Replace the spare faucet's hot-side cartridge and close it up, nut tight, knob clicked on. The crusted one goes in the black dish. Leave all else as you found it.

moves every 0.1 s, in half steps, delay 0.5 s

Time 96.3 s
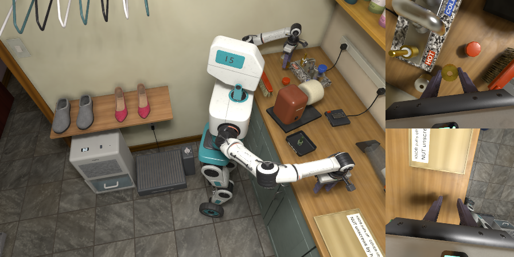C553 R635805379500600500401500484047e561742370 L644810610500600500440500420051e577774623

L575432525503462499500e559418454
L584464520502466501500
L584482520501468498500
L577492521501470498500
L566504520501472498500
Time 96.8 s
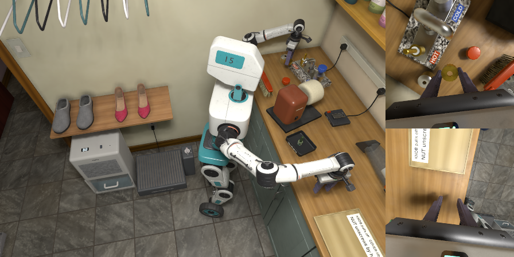C553 R635805379500600500401500484047e561742370 L648801611499600499450499413051e581764621

L555516515503474499500
L531522509503484499500
L512520504
L501514503
hold
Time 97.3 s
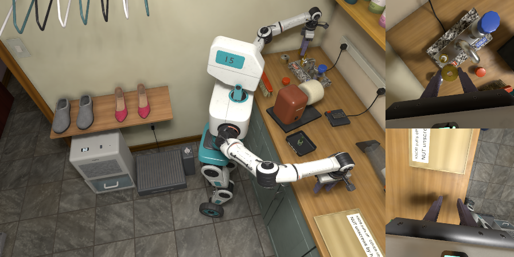C553 R635805379500600500401500484047e561742370 L669790617499600499482499402051e600747605

L500504500
hold
L498500499
hold
hold
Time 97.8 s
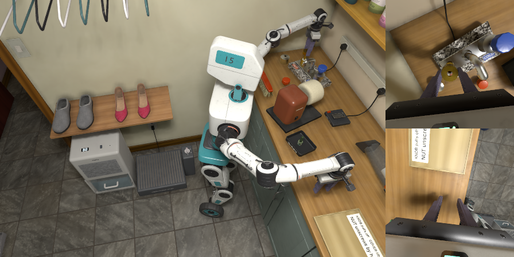C553 R635805379500600500401500484047e561742370 L677794620500600500494500400051e608748597

L500508500500498500500
L500520500
L500530500498498499500
L500538500498496499500
L500540500
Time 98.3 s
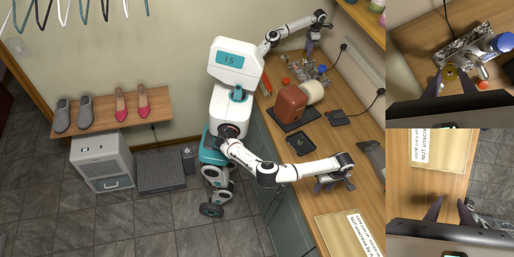C553 R635805379500600500401500484047e561742370 L677795620500600500494500400051e608748598

L498540499500498500500
L498532499
L500522500
L500510500
hold
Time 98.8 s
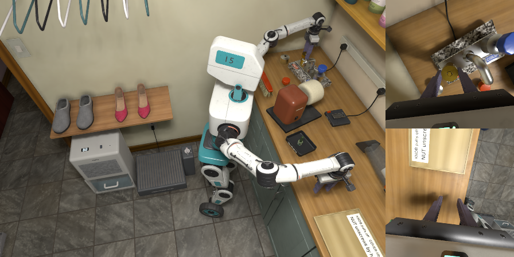C553 R635805379500600500401500484047e561742370 L677801620500600500496500400051e606751601

hold
L500506500499544502500
L500506500500590500500
L500506500500606500500
L500506500500608500500
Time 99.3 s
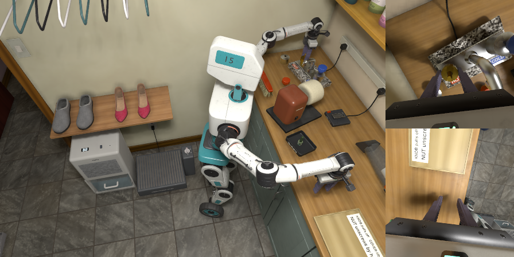C553 R635805379500600500401500484047e561742370 L677808620500600500497500400051e604754604

L500506500500610500500e500498500
L501506498500610500500
L501506498500608500500
L501506498500608500500
L500506500500608500500
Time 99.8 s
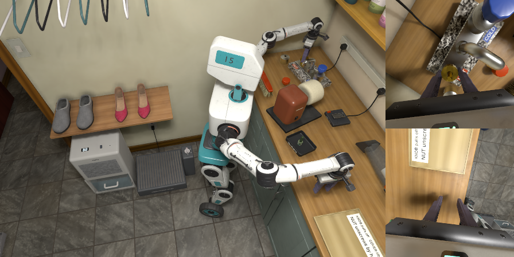C553 R635805379500600500401500484047e561742370 L677808620500600500438500421051e604755604

L500506500500608500500
L500506500500610500500
L501506498500610500500
L501506498500608500500
L498506499500608500500e495498504
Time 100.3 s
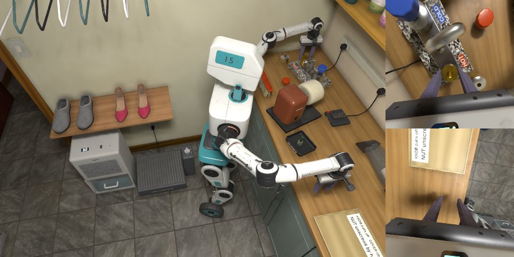C553 R635805379500600500401500484047e561742370 L677808620500600500401500512051e605755604

L498506499500608500500
L500506500500608500500
L500506500498610499500
L500506500498610499500
L500506500498608499500
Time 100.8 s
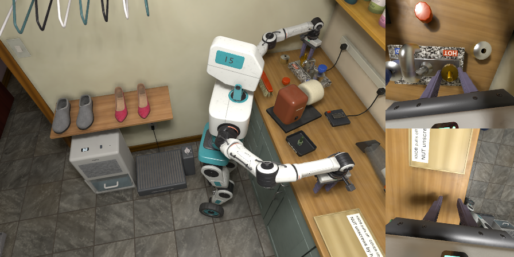C553 R635805379500600500401500484047e561742370 L677809620500600500459500591051e605756604

L500506500498608499500
L500506500498608499500
L500506500498608499500
L500506500498608499500e499498502
L500506500498608499500
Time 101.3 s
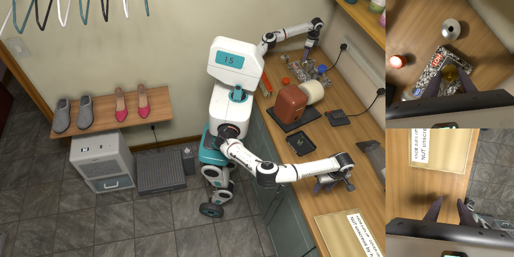C553 R635805379500600500401500484047e561742370 L677809620500600500558500582051e605756604

L500506500500608500500
L500506500500610500500
L500506500500610500500
L500506500500600500500
L500506500500562500500
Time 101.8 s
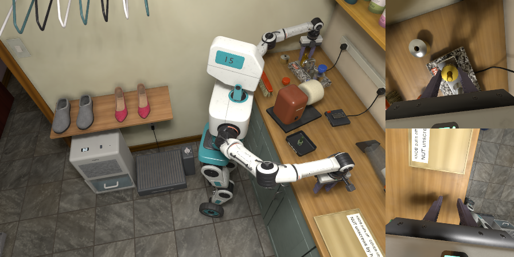C553 R635805379500600500401500484047e561742370 L677809620500600500600500493051e605756605

L500506500500522500500
hold
hold
L500500500
hold
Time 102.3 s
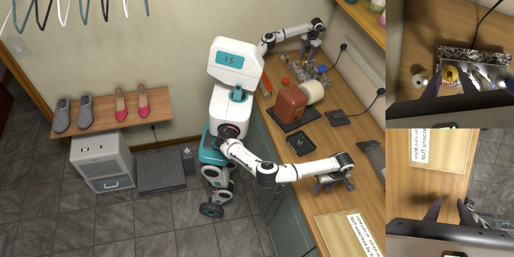C553 R635805379500600500401500484047e561742370 L677809620500600500552500415051e605757605

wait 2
L500504500500496500515
L500506500500486500500
L500506500499452502500
L500506500499414502500
L500506500500398500500
L500500500500396500500
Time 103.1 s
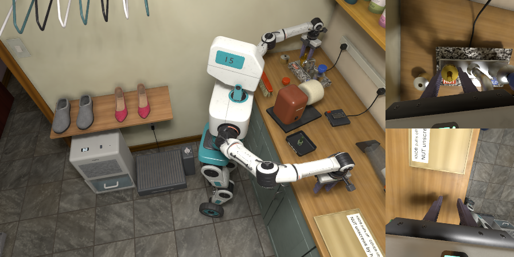C553 R635805379500600500401500484047e561742370 L677809620500600500549500413051e605757605

L500498500500394500500
L501500498500394500500
L500500500500394500500
L500500500500396500500e496494500
L500500500500396500500
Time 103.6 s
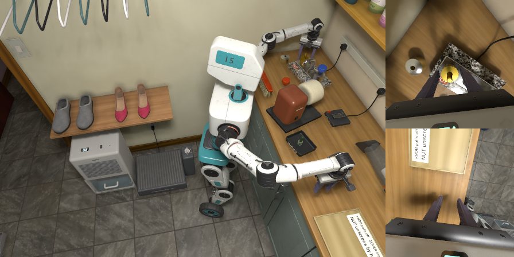C553 R635805379500600500401500484047e561742370 L677810620500600500592500461066e605758605

L500498500500394500500
L500500500500394500500
L500500500500396500500
L500500500500396500500
L500500500500394500500
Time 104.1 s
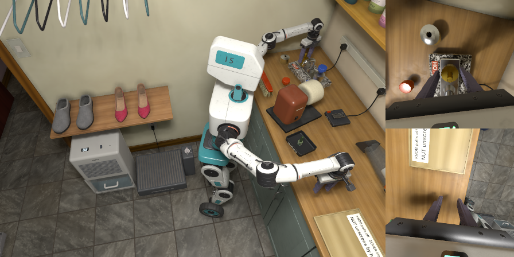C553 R635805379500600500401500484047e561742370 L677809620500600500582500557066e605757605

L500500500500394500500e500494500
L500500500500396500500
L500498500500396500500
L499500502502396501500
L500500500502396501500
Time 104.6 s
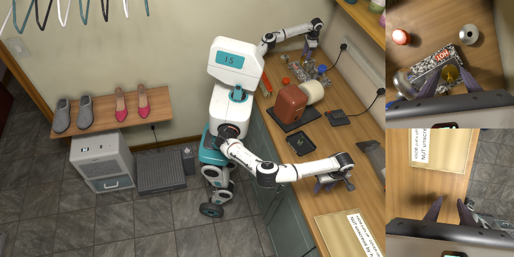C553 R635805379500600500401500484047e561742370 L677809619500600500495500600066e605757605

L501500498500394500500
L500500500500394500500
L499500502500396500500e501492498
L500500500500396500500
L501498498500394500500
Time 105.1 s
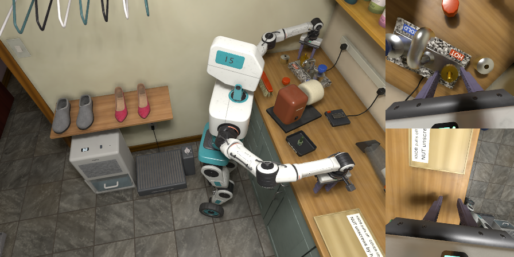C553 R635805379500600500401500484047e561742370 L677809620500600500413500549066e605757605

L500500500500394500500
L500500500500396500500
L500500500500396500500
L500500500500402500460
L500500500500432500460
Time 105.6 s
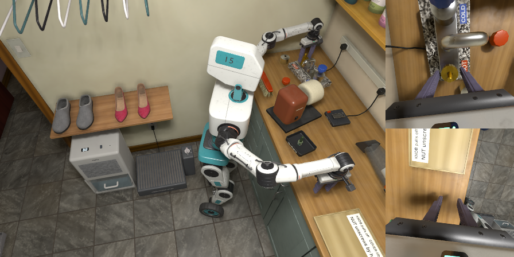C553 R635805379500600500401500484047e561742370 L677809620500600500412500452066e605756605

L500500500500474500460
L500500500500532500500
L500502500500582500500e503496499
L498502499500604500460
L498502499499608502490
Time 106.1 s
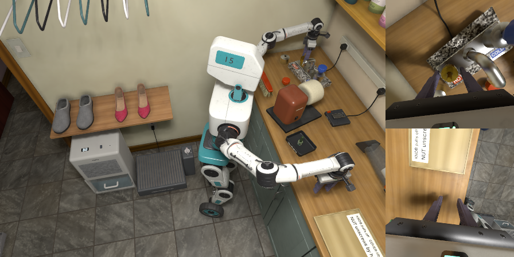C553 R635805379500600500401500484047e561742370 L677809620500600500488500401066e605756605

L500502500499606502490
L500502500500606500490
L500502500500608500500
L500502500499608502500
L500502500500606500500
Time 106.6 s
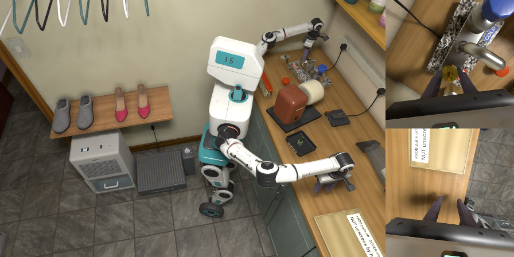C553 R635805379500600500401500484047e561742370 L677809620500600500437500422049e604755605

L500502500500606500500
L500502500500608500500e500496500
L500502500500608500500
L500502500500606500500
L500502500500606500500
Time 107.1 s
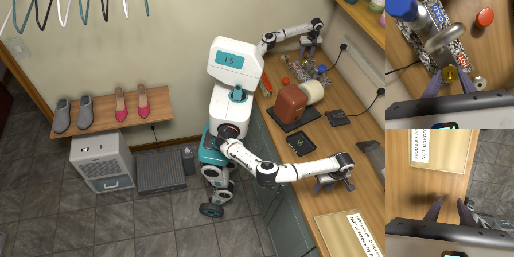C553 R635805379500600500401500484047e561742370 L677809620500600500401500513049e605757605

L500502500500608500500
L500502500500608500500
L500502500500608500500
L500502500500606500500
L500502500500606500500e498496499
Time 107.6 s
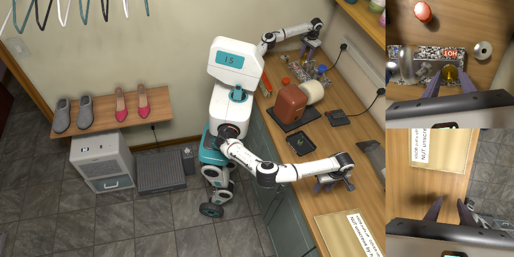C553 R635805379500600500401500484047e561742370 L677809620500600500460500592049e605757605

L501502498500608500500
L501502498500608500500
L501502498500608500500
L501502498500606500500
L501502498500606500500
